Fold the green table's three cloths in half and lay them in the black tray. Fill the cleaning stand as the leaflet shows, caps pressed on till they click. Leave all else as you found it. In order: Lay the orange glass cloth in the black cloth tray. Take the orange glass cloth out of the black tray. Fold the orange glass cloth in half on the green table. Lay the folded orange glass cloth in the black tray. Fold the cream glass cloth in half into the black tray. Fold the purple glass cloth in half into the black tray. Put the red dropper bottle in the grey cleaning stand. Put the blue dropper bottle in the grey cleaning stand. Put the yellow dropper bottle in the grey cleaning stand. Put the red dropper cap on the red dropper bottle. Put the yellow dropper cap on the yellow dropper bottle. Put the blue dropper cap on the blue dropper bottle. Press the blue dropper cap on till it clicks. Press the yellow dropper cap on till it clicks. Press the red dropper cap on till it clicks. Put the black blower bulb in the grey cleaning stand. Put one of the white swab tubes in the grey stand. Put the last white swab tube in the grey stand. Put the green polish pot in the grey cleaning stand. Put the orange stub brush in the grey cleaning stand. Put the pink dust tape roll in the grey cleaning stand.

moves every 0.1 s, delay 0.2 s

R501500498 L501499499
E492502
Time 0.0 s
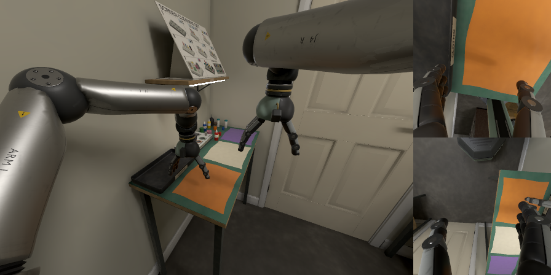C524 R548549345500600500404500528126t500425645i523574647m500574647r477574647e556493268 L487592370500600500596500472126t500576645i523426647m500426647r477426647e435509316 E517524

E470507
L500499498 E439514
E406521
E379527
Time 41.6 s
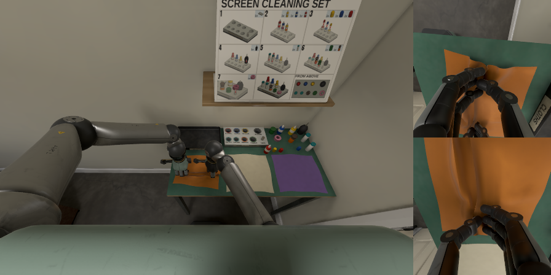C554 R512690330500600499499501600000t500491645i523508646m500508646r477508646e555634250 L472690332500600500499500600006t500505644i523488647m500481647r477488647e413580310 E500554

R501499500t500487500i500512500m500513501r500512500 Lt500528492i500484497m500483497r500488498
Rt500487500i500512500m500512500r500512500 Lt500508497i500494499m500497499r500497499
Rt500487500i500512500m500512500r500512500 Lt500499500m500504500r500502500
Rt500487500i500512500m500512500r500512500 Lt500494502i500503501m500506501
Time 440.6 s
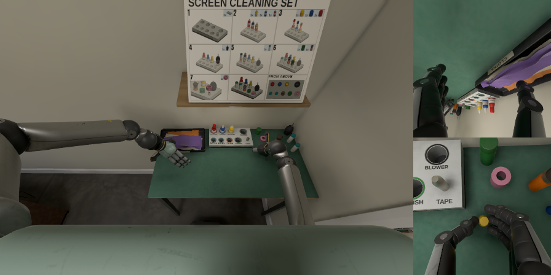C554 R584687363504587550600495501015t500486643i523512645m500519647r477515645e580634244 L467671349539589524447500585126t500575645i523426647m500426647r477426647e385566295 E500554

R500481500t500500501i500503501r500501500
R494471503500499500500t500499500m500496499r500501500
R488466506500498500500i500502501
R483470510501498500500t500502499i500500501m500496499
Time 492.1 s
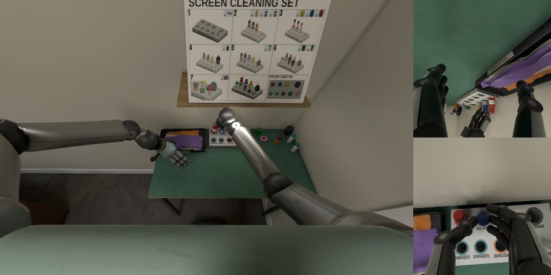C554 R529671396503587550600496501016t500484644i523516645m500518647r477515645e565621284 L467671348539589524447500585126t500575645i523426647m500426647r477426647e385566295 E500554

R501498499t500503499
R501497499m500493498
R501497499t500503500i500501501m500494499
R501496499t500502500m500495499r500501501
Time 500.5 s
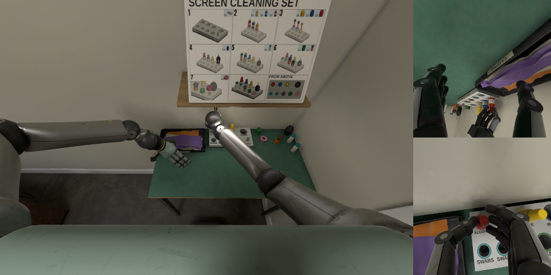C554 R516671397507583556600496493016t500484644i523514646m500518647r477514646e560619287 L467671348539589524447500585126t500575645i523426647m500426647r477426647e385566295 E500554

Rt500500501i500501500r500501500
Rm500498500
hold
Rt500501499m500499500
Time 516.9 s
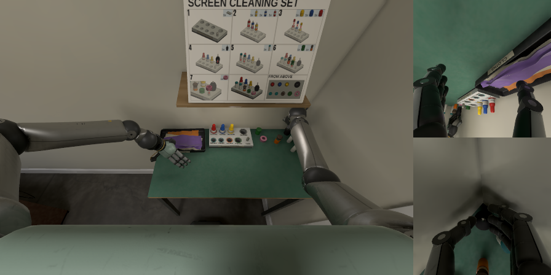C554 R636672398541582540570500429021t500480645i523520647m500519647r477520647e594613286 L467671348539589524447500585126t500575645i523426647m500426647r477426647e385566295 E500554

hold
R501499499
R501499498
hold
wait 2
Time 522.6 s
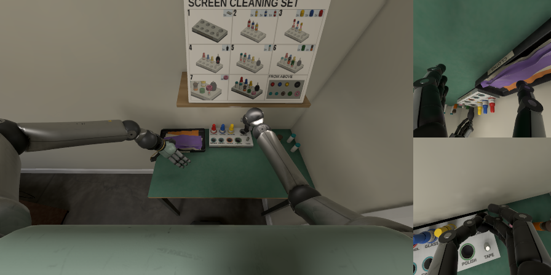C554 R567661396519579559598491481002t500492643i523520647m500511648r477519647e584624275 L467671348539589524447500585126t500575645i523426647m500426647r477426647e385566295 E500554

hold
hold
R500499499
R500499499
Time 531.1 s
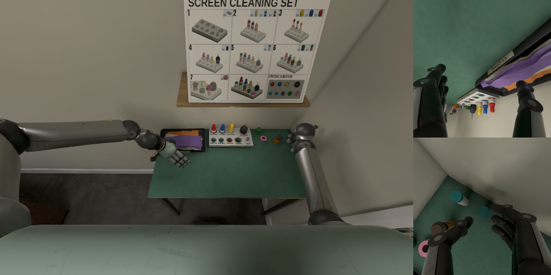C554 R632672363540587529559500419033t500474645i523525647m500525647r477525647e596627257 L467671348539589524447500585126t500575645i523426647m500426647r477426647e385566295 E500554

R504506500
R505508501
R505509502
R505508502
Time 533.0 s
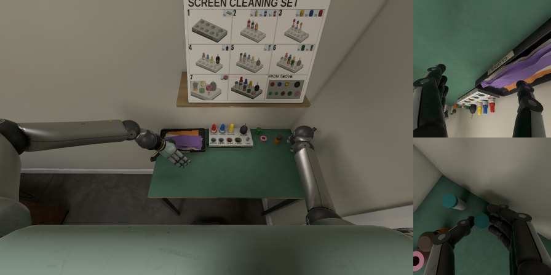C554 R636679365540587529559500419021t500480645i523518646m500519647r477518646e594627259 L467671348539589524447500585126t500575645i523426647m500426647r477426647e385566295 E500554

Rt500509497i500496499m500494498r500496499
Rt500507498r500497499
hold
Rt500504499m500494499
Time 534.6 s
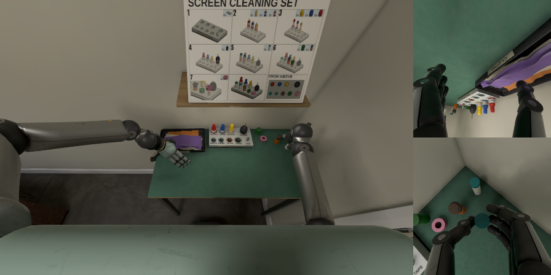C554 R619667362534586537574500432021t500480645i523516647m500519647r477516647e592630252 L467671348539589524447500585126t500575645i523426647m500426647r477426647e385566295 E500554

R454499499499487500500t500505499i500498499m500495498r500499499
R454499499499487501500
R453499500500487501500m500496499
R452499500501487500500t500503499e495501500
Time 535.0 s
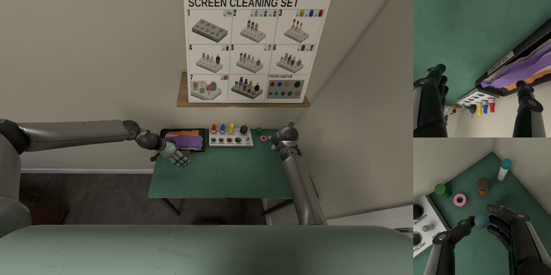C554 R599667362526587543586499448020t500481645i523516646m500518647r477516646e588632248 L467671348539589524447500585126t500575645i523426647m500426647r477426647e385566295 E500554

R454499501500487500500t500502499e496500502
R455499502500488501500i500501501m500496499
R454500503500488501500
R454500504500487500500m500495499
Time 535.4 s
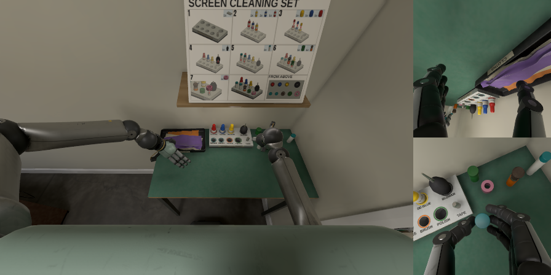C554 R578667363517586547594499466020t500481645i523515646m500519647r477515646e586632247 L467671349539589524447500585126t500575645i523426647m500426647r477426647e385566295 E500554

R454499505500487500500
R454499506500488501500
R455499507500488501500m500496499
R456499508500487501500
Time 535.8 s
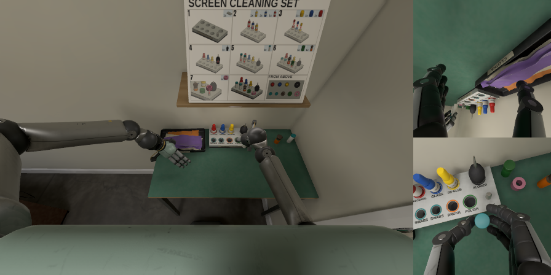C554 R557667365508587549599499485020t500480645i523516647m500519647r477515646e582633251 L467671348539589524447500585126t500575645i523426647m500426647r477426647e385566295 E500554

R455499510500487501500
R456500511500489500500r500500501
R459500513501491500500
R462500514501492501500t500502500e485494523
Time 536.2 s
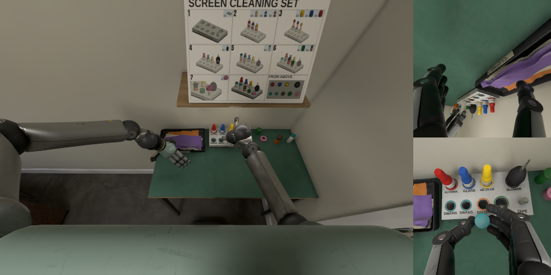C554 R537667369498587550600500504020t500480645i523516647m500519647r477515646e574633257 L467671348539589524447500585126t500575645i523426647m500426647r477426647e385566295 E500554

R467501513500494501500e485494522
R475501511500496500500m500497499r500501500
R484501508500497500500
R490501505t500502500
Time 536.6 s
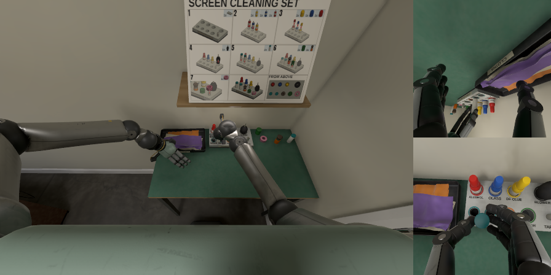C554 R521667375493587550599500514021t500480645i523516647m500518647r477515647e568630266 L467671348539589524447500585126t500575645i523426647m500426647r477426647e385566295 E500554

R493502503500499501500
R495503502500498501500
R496503503
Rt500501499
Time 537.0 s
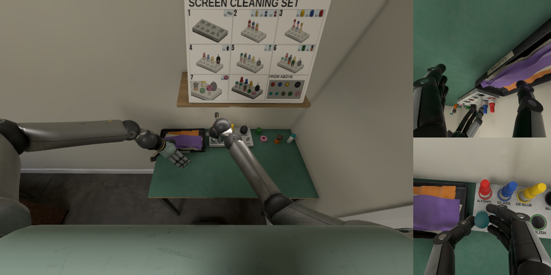C554 R516669378491587549599500517021t500480646i523516647m500519647r477516647e564629270 L467671348539589524447500585126t500575645i523426647m500426647r477426647e385566295 E500554

hold
hold
Ri500501500m500498499
hold
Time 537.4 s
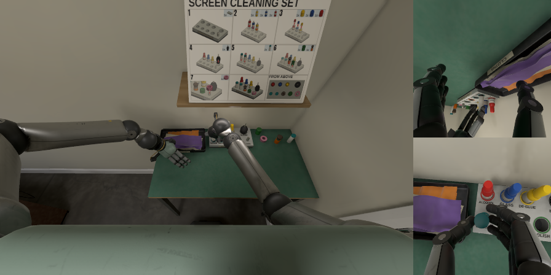C554 R515669379491587549598500518021t500480645i523516647m500518647r477516647e563629271 L467671348539589524447500585126t500575645i523426647m500426647r477426647e385566295 E500554

hold
Rt500502500
Rt500503499i500499499m500497499
Rt500504499
Rt500503499i500499500r500499500
hold
R501500499
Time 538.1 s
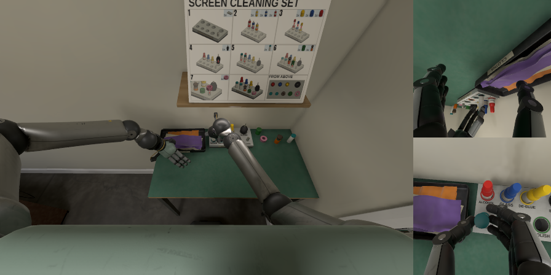C554 R515669379491587549598500518021t500480645i523516646m500519647r477516647e563629271 L467671348539589524447500585126t500575645i523426647m500426647r477426647e385566295 E500554

hold
Rt500502500r500501500
R502500499t500501500i500501500
R502501499
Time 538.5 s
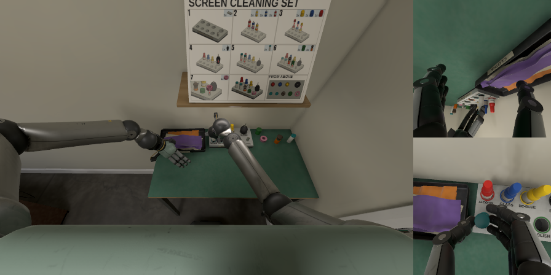C554 R515669379491587549598500518021t500480645i523516647m500519647r477516647e563629271 L467671348539589524447500585126t500575645i523426647m500426647r477426647e385566295 E500554

R502502499
R502502499500500501500
hold
hold
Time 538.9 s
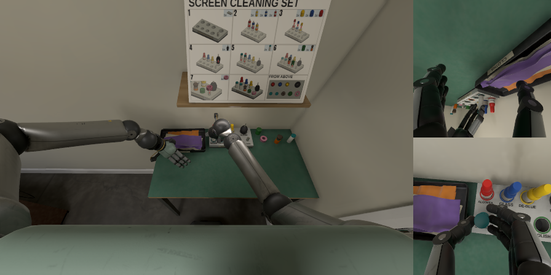C554 R515670379491587549598501518021t500480645i523517647m500519647r477516647e564629270 L467671348539589524447500585126t500575645i523426647m500426647r477426647e385566295 E500554

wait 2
R500500499m500498500
R500501499
R500502499
R501504499m500497499
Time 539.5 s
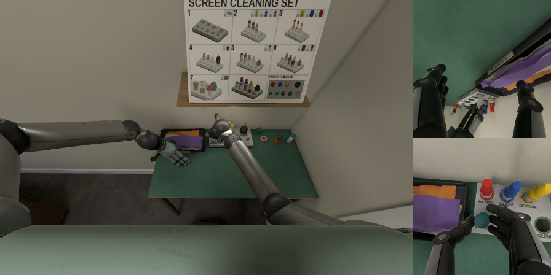C554 R515671379490587549598501518021t500480645i523517647m500519647r477517647e563629270 L467671348539589524447500585126t500575645i523426647m500426647r477426647e385566295 E500554

R501505499
R501505498
R501505498
R501506499
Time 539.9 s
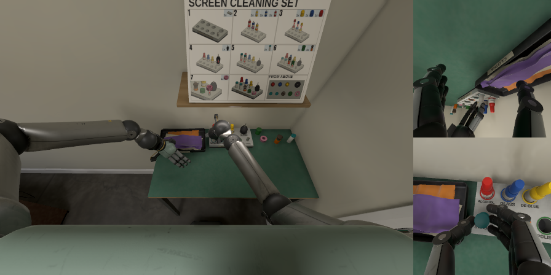C554 R515673379490587549598501518021t500480645i523517647m500519647r477517647e563629270 L467671348539589524447500585126t500575645i523426647m500426647r477426647e385566295 E500554

R501506499
R501505499
R501504499
hold
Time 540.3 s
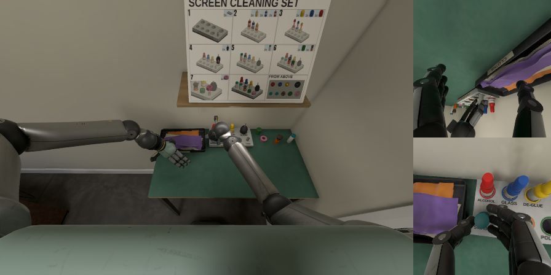C554 R515676379490587549598501518021t500480645i523517647m500519647r477517647e563629270 L467671348539589524447500585126t500575645i523426647m500426647r477426647e385566295 E500554

hold
hold
R501500499t500501500m500499500
Rt500499500m500501500
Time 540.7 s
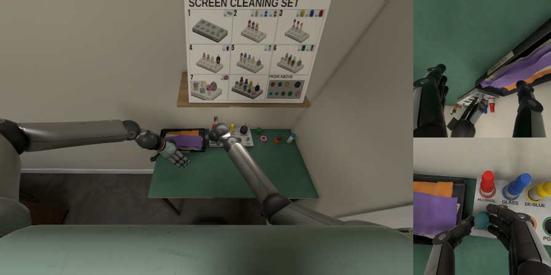C554 R515677379490587549598501518021t500480645i523517647m500518647r477517647e563629270 L467671348539589524447500585126t500575645i523426647m500426647r477426647e385566295 E500554

Ri500501500r500501500
Rt500499500m500501500
Rt500499500i500502500m500501500r500502500
Rt500498500i500502500m500502500r500502500
Rt500495500i500506500m500505500r500506500
Rt500494500i500507500m500506500r500507500
Rm500504500r500506500
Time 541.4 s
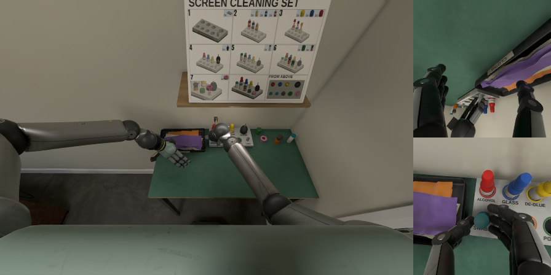C554 R515677379490587549598501518025t500478646i523519647m500521647r477519647e563629270 L467671348539589524447500585126t500575645i523426647m500426647r477426647e385566295 E500554

hold
Rt500499499
hold
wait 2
R502494496
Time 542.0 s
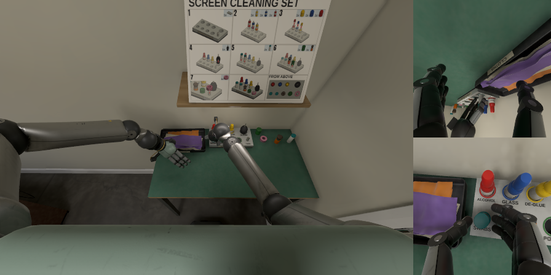C554 R515677379490587549598501518035t500473645i523525647m500525647r477525647e563629270 L467671348539589524447500585126t500575645i523426647m500426647r477426647e385566295 E500554

R502488493
R503484489
R504483486
R504486487
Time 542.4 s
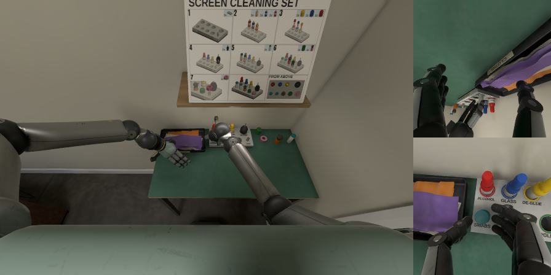C554 R515674377490587549598501518035t500473645i523525647m500525647r477525647e564629268 L467671348539589524447500585126t500575645i523426647m500426647r477426647e385566295 E500554

R505491489
R511492488501502500500
R519493485501503500500
R529493484501506499500
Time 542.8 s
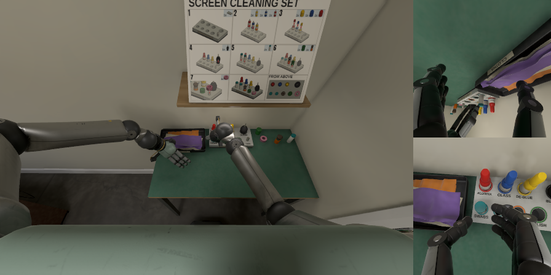C554 R517668372490586549598501517035t500473645i523525647m500525647r477525647e566631264 L467671348539589524447500585126t500575645i523426647m500426647r477426647e385566295 E500554

R537493485501508499500
R541495491501510500500
R543498496500512500500
R545499499500513500500
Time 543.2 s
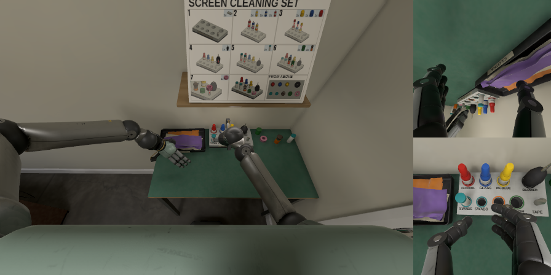C554 R531666366496586551600500507035t500473645i523525647m500525647r477525647e573633257 L467671348539589524447500585126t500575645i523426647m500426647r477426647e385566295 E500554

R547498501500513500500e517498497
R546499501500513499500e516497499
R548498502500513499500e512497499
R547499502500512500500e509498499
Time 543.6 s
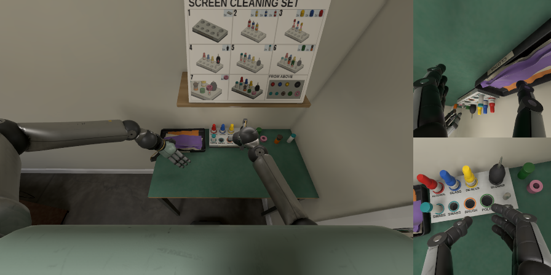C554 R551665366506586551599500488035t500473645i523525647m500525647r477525647e580633253 L467671348539589524447500585126t500575645i523426647m500426647r477426647e385566295 E500554

R547499504500512500500e508498501
R547499505500513500500e508497504
R546499505500514500500e509496507
R547499505500515499500e510496509
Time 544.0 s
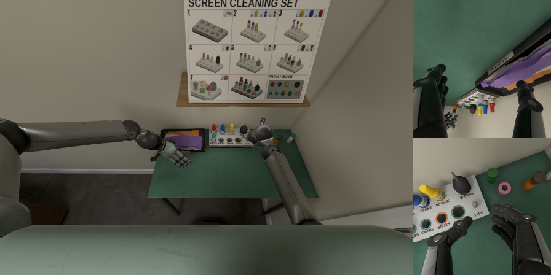C554 R572665368516586549595500469035t500473645i523525647m500525647r477525647e585632252 L467671348539589524447500585126t500575645i523426647m500426647r477426647e385566295 E500554

R547499506500515499500e509495511
R545499506500515500500e509494513
R545499506500515500500e510493514
R545500506500514500500e510492516
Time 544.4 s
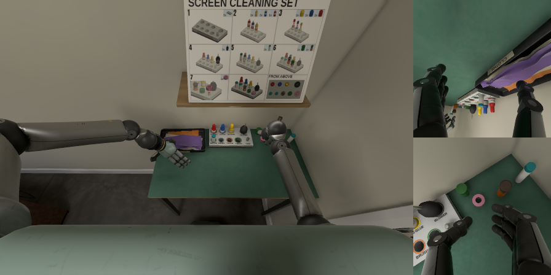C554 R593665371526586544586500449035t500473645i523525647m500525647r477525647e588630255 L467671348539589524447500585126t500575645i523426647m500426647r477426647e385566295 E500554

R545500507500514500500
R541500507500513500500
R536500506500512500500
R527500505500509500500
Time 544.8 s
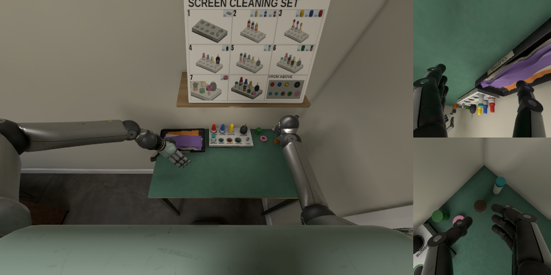C554 R613666374534586537573501431035t500473645i523525647m500525647r477525647e592627261 L467671348539589524447500585126t500575645i523426647m500426647r477426647e385566295 E500554

R519500503500506500500
R513502503500504499500
R512505504500503499500
R514509505500503500500
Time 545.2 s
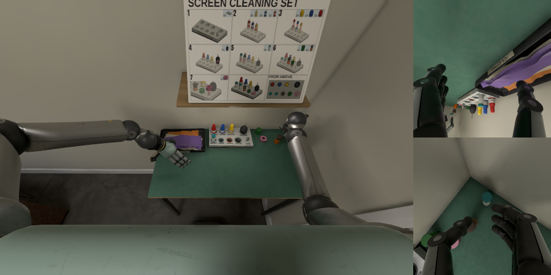C554 R624667376538587532563500423035t500473645i523525647m500525647r477525647e594624267 L467671348539589524447500585126t500575645i523426647m500426647r477426647e385566295 E500554

R517512507500503500500
R515510506500502500500
R511506503
R505502501501501500500
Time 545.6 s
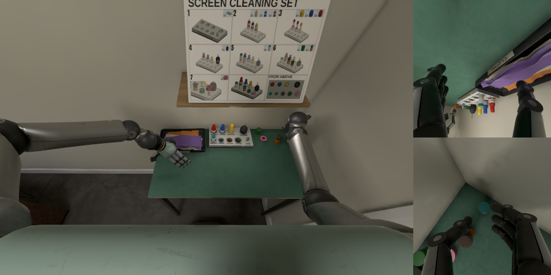C554 R630671379540587530560500420035t500473645i523525647m500525647r477525647e594622271 L467671348539589524447500585126t500575645i523426647m500426647r477426647e385566295 E500554

hold
hold
hold
hold
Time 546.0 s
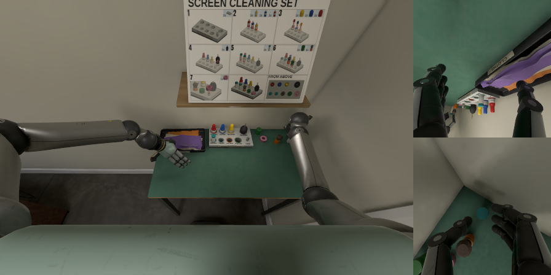C554 R632672380540586530559500419035t500473645i523525647m500525647r477525647e594621273 L467671348539589524447500585126t500575645i523426647m500426647r477426647e385566295 E500554

hold
hold
hold
R499499499
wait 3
R501501499
R502504500
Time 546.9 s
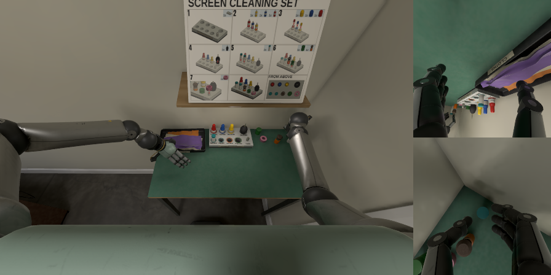C554 R632673380540586530559500419035t500473645i523525647m500525647r477525647e594622273 L467671348539589524447500585126t500575645i523426647m500426647r477426647e385566295 E500554

R503506501
R503508502
R504509502
R504508502
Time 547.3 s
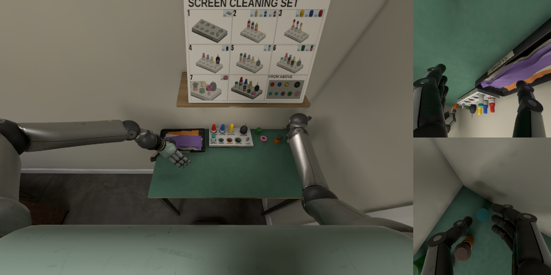C554 R633675381540587530559500419035t500473645i523525647m500525647r477525647e593621274 L467671348539589524447500585126t500575645i523426647m500426647r477426647e385566295 E500554

R503505501
R502503501
R501501500
R500500499
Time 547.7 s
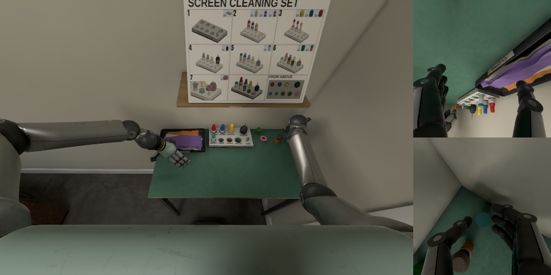C554 R635679382540586530559500419035t500473645i523525647m500525647r477525647e593620276 L467671348539589524447500585126t500575645i523426647m500426647r477426647e385566295 E500554

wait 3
Rt500503500i500496500m500495499r500496500
Rt500504500i500495500m500494499r500495500
Rt500504500i500495500m500494500r500495500
Rt500504500i500495500m500495500r500495500
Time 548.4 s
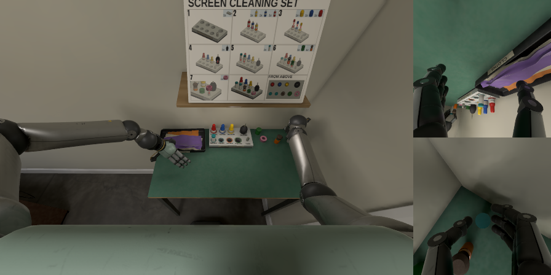C554 R635679382540586530559500419032t500474645i523524647m500523647r477524647e592620276 L467671348539589524447500585126t500575645i523426647m500426647r477426647e385566295 E500554

Rt500504500i500496500r500496500
Rt500504500
Rt500504499i500498499m500497499r500498499
Rt500510496i500495498m500493498r500495498
